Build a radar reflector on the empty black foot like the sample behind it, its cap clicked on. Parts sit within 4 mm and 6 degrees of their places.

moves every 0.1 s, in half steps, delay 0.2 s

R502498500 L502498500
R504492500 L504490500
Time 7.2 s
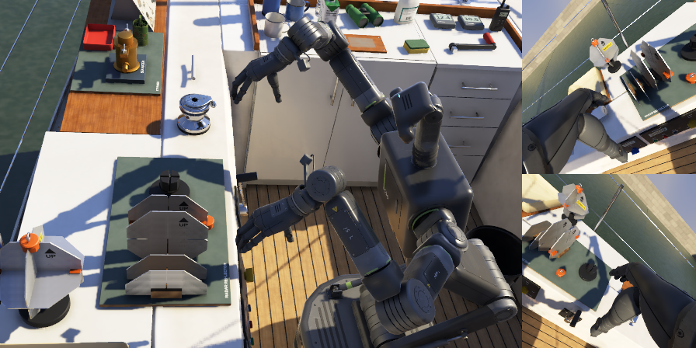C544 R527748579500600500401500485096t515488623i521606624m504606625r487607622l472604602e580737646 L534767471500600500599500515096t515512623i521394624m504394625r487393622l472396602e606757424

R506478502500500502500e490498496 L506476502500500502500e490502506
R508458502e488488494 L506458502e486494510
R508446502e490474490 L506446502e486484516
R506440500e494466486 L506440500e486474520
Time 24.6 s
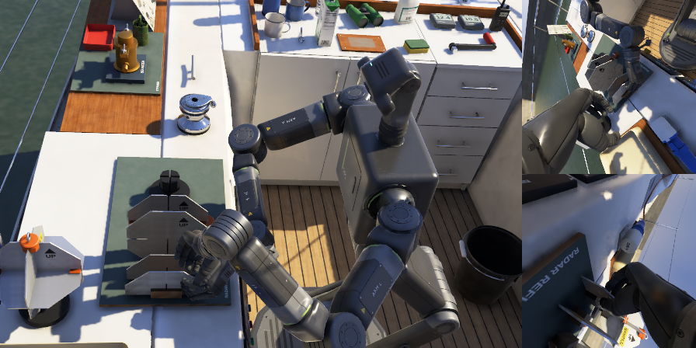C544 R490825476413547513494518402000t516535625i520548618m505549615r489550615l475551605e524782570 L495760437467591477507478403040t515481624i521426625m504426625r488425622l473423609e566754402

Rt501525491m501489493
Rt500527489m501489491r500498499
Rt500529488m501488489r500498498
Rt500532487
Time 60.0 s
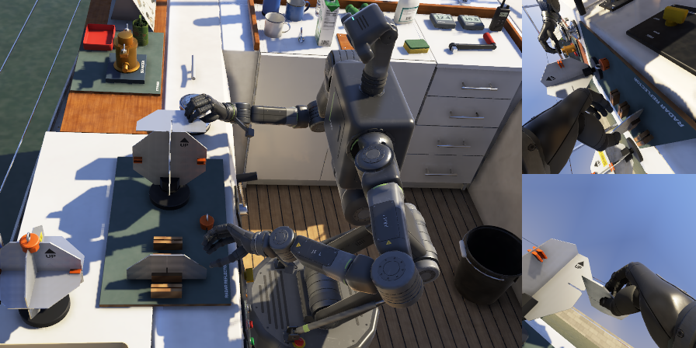C544 R479798611418517446491402482000t517535625i521546616m505546613r489544613l478545601e591825666 L505816494417548472522482404041t515481625i521426625m504426625r487425622l473423609e603754439

R499498494500500502500
R501498486
R502498480
R502498478
R500500476
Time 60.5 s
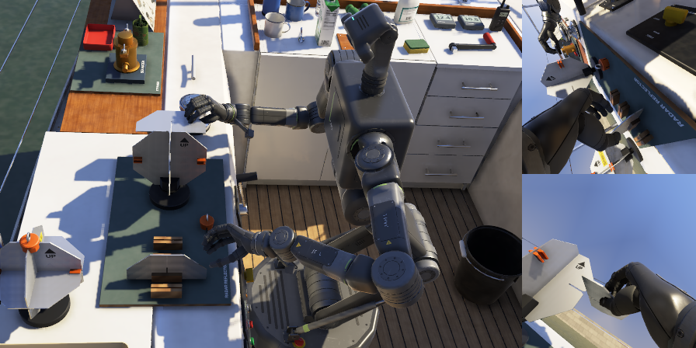C544 R479798609418517446492402482000t517535625i521546616m505546613r489544613l478545601e591825664 L505816494417548472522482404041t515481625i521426625m504426625r487425622l473423609e603754439

R501500472
R502498464
R504498458
R503498460
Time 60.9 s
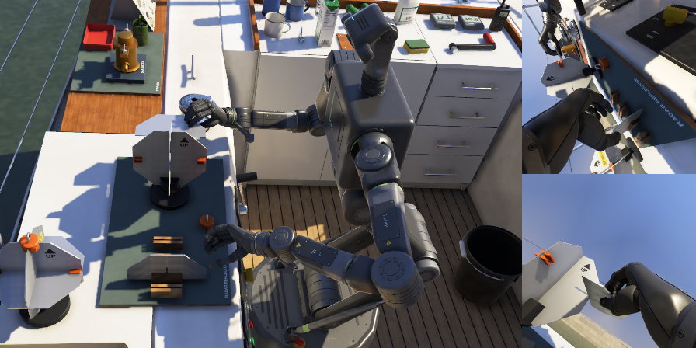C544 R479798605418517446492402482000t517535625i521546616m505546613r489544613l478545601e591827662 L505816494417548472522482404041t515481625i521426625m504426625r487425622l473423609e603754439

R504500466
R503500474
R502500480
R501498482
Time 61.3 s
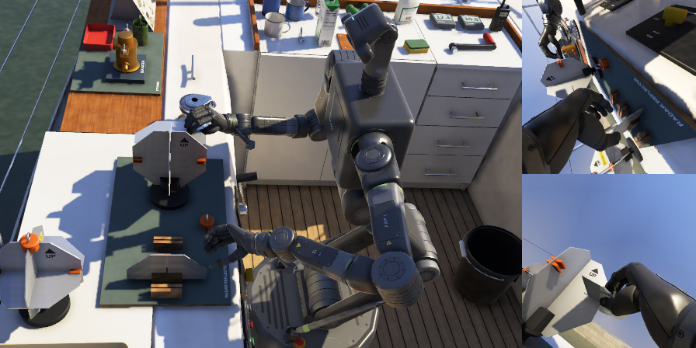C544 R480798596418517446492402482000t517535625i521546616m505546613r489544613l478545601e590828657 L505816494417548472522482404041t515481625i521426625m504426625r487425622l473423609e603754439

R501498484
R501498482
R501500484
R500500490
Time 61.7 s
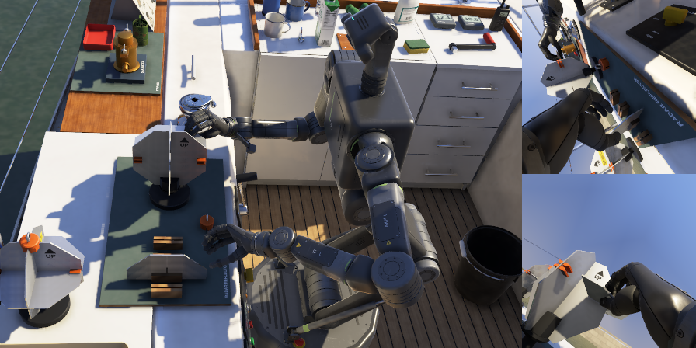C544 R481798592418517446492402482000t517535625i521546616m505546613r489544613l478545601e589829654 L505816494417548472522482404041t515481625i521426625m504426625r487425622l473423609e603754439

hold
hold
hold
R499498492 L482508501
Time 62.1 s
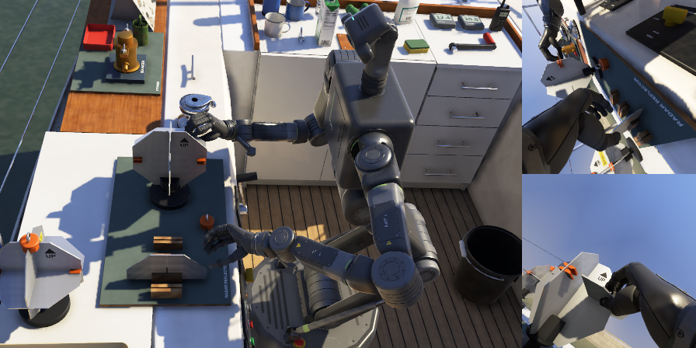C544 R481798589418517446492402482000t517535625i521546616m505546613r489544613l478545601e589829652 L505816494417548472522482404041t515481625i521426625m504426625r487425622l473423609e603754439

R501498482 L464518500
R500498476 L453524500500502502500
R500500478 L455522500
R502500480 L460522499
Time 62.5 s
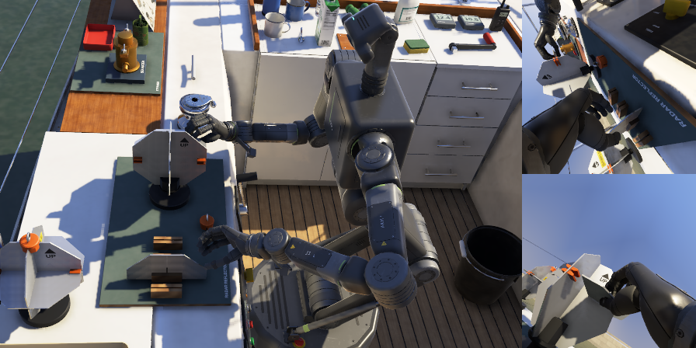C544 R481798587418517446492402482000t517535625i521546616m505546613r489544613l478545601e589830651 L500818493417548472522482404041t515481625i521426625m504426625r487425622l473423609e600756439

R503500482 L462520499
R503498484 L464520500
R501498484500500502500 L465518500
R500498490 L478512498
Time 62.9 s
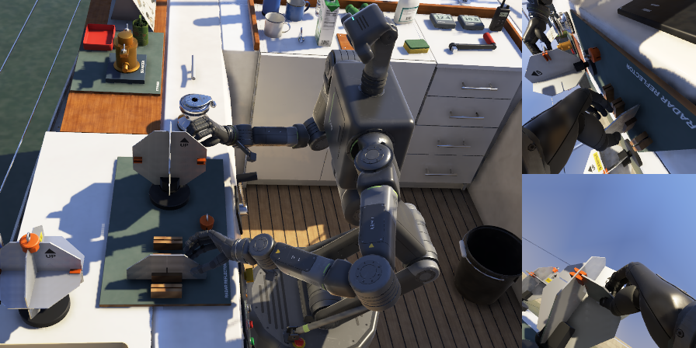C544 R481798582418517446492402482000t517535625i521546616m505546613r489544613l478545601e589830648 L492823493416547472522482404041t515481625i521426625m504426625r487425622l473423609e592760440

hold
hold
hold
hold
hold
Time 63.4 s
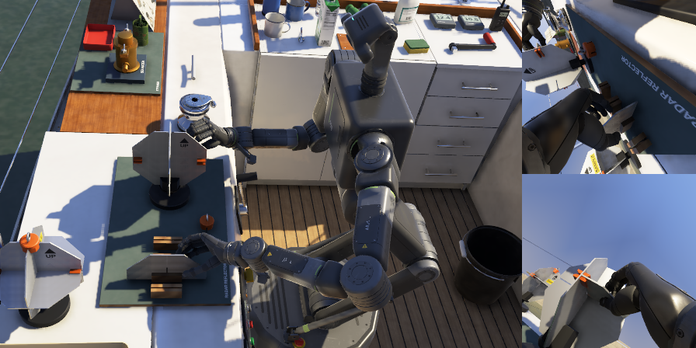C544 R481798580417516446493402482000t517535625i521546616m505546613r489544613l478545601e589831646 L488825493416547472522482404041t515481625i521426625m504426625r487425622l473423609e588762441

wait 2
Lt501484500i500508501m500510501r500510501l499514500
Lt501481500i501517496m500516494r500516496l500515499
Lt501483500i501517496m500516494r500516495l500515498
Li499516494m501515492r501515494l503514496
Lt501489498i498515493m501514492r501512496l504513495
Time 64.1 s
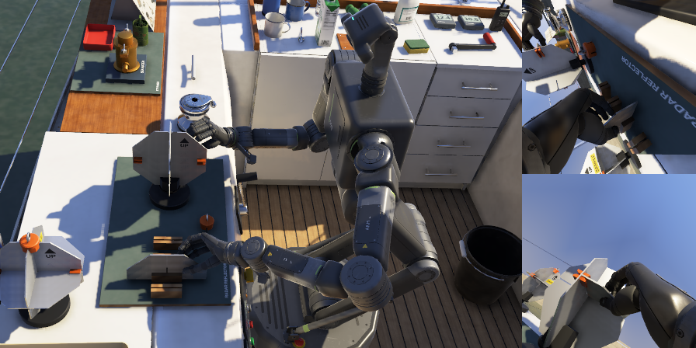C544 R481798580417516446493402482000t517535625i521546616m505546613r489544613l478545601e588831646 L488825493416547472522482404014t516467625i522438623m504439622r487438620l472437609e589762441

L501498504t501484495i498515492m501513491r502511496l505512495
Lt501482494i499514491m500510493r501508497l503508495
Lt500482493i500514490m501511492l502504497
Lt500480492m501511491
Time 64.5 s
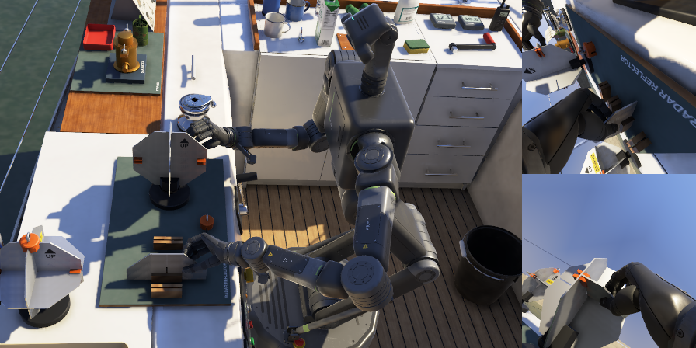C544 R481798580417516446493402482000t517535625i521546616m505546613r489544613l478545601e588831646 L488825492416547472522482404000t516464626i519453617m504453614r489453614l477453603e589762441

Lt500478492m499511490
Lt500473490m499511489
Lt500469488i499511493m499511489
Lt500467486m500511489
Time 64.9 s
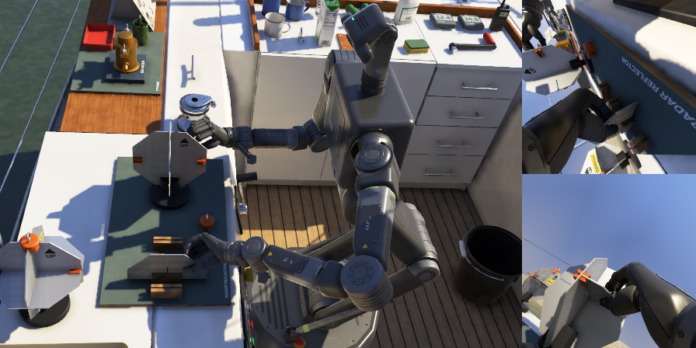C544 R481798580417516446493402482000t517535625i521546616m505546613r489544613l478545601e589831646 L488825493416547472522482404000t516466626i520455616m505455613r489456613l478455601e589762441

Lt504463482i499513490
Li498513490m501511489
Lt504463482m502511489
hold
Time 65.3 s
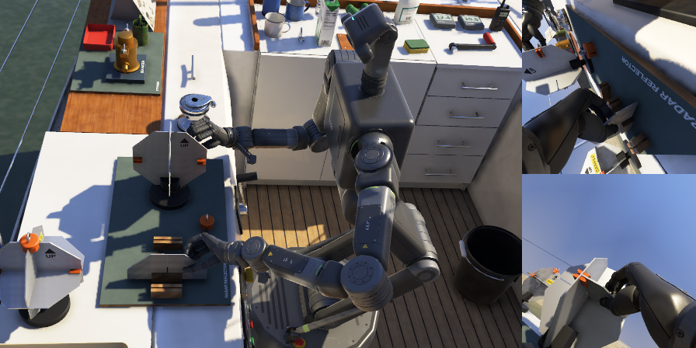C544 R481798580417516446493402482000t517535625i521546616m505546613r489544613l478545601e589831646 L488825493416547472522482404000t516466625i521455616m505455612r489456613l478455601e589762441

Lm502511489
hold
hold
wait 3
Rt501520493i499493495m500493495 L500476502
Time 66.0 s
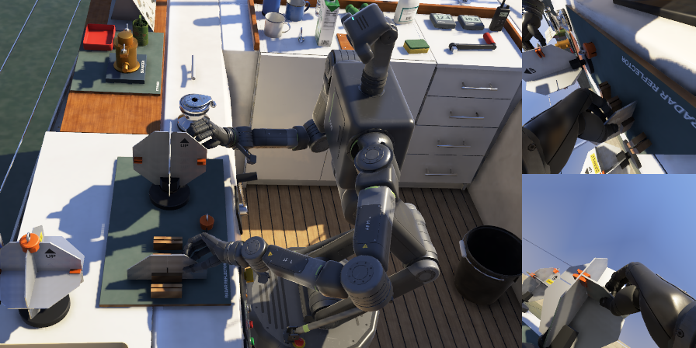C544 R481798580417516446493402482000t517535625i521546616m505546613r489544613l478545601e589831646 L488825493416547472522482404000t517466625i521455616m505455611r489456613l478455601e589762441

Rt500501500i500499500m500499500 L500454502
Rt500499500i500501500m500501500r500501500l500501500 L500440502500500500500
Rt500499499i500502500m500502500r500502500l500502500 L502442502502500500500
Rt500499499i500502500m500503500r500503501l499503501 L500444502512500502500
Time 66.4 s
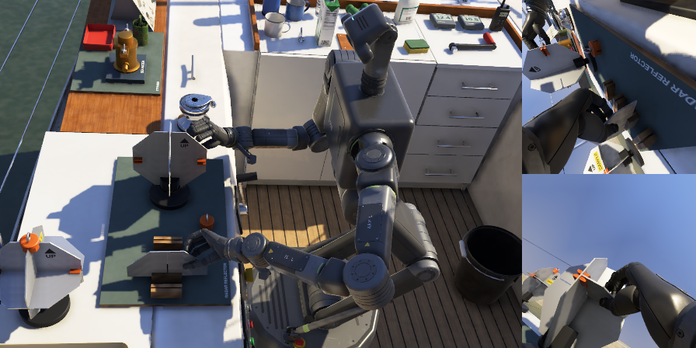C544 R481798580417516446493402482000t517533626i521547616m505546613r489544613l478545601e589831646 L488820493416547472522482404000t517466625i521454616m505455611r489456613l478455601e589759441

Rt500498500i500504502m500504502r500505501l499504502 L498452500524500502500
Rt499489499i501516506m500515507r499512504l498512505 L498458500534500504500
Rt499483498i500525507m500522509r499518506l498517506 L498460500538500505500
Rt499489499i500522506m499520508r499521506l498516504 L500462502538500505500
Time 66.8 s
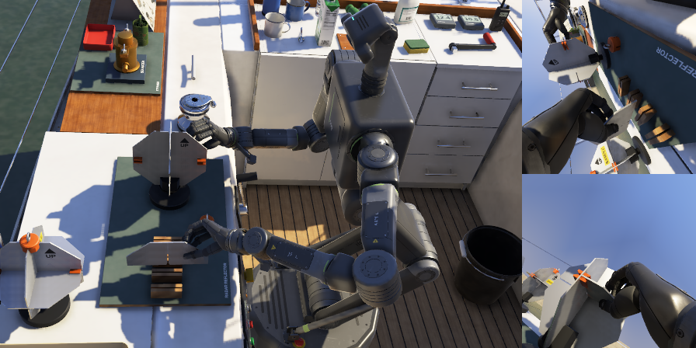C544 R481798580417516446493402482005t517530625i521551618m505550615r489549614l477550603e588831646 L488810493416549478522493403000t517466625i521454616m505455611r489456613l478455601e593755440

Rt499496500l498512502 L500462502538500505500
Rm499505502r499509502l498511501 L500462502538502505500
Ri499500500r499505501l498509501 L498462500540502505500
Rt500501500i500499500m500502501 L497464504540500505500
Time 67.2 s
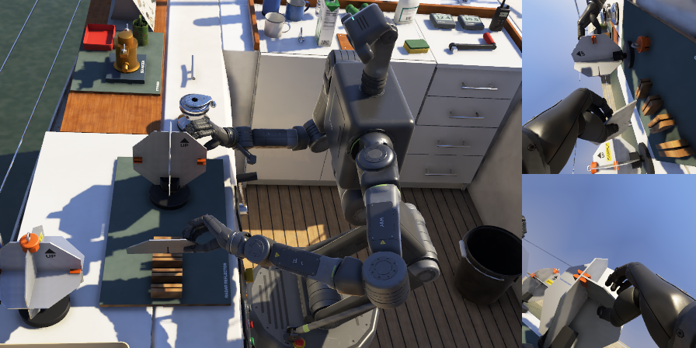C544 R481797580417516446493402482041t515518624i522575625m504572624r488571621l474569608e588831646 L488802494414551492522520404000t517466625i521454616m505456611r489456613l478455601e597755440

Ri500499500 L496470509540500505500e508514501
L497478518538500505500
L497486526538500505500
L494490535538500505500
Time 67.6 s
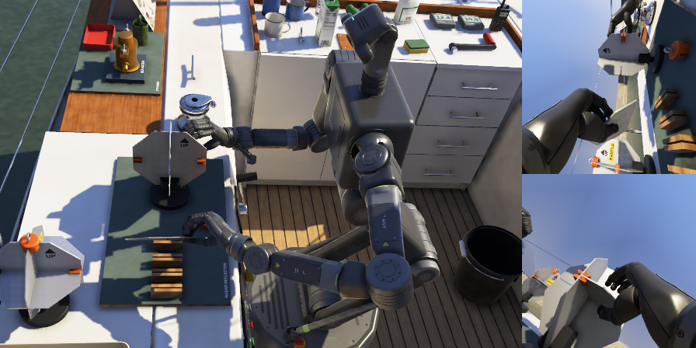C544 R481798580417516446493402482041t515519624i521575625m504574625r487575622l473576609e588831646 L488796495413549506520546414000t517466625i521454616m505456611r489456613l478455601e600756439

R503500505500500498500 L495500542540500505500
R518498513501500496500 L496504546540500505500
R534498526501500494500 L496506546538500505500
R543498534501498494500 L495504548538500505500
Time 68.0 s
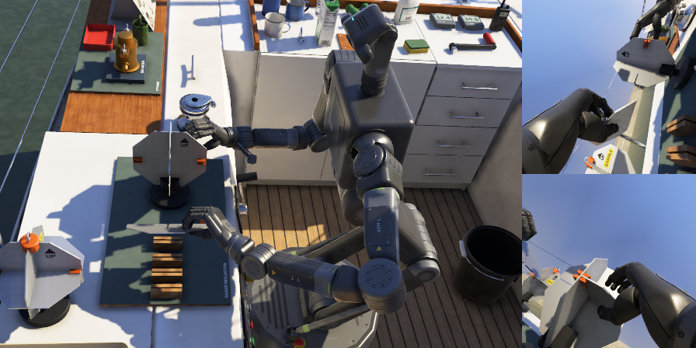C544 R482798580418517446492402482040t515519624i521574625m504574625r487575622l473576609e589831646 L487795502412543519518569430000t517466625i521454616m505456610r489456613l478455601e597762440

R548498539501498496500 L495506548538500505500
R558496549 L495506548540500503500
R568496561 L496506546538500505500
R567494577 L497506548538500505500
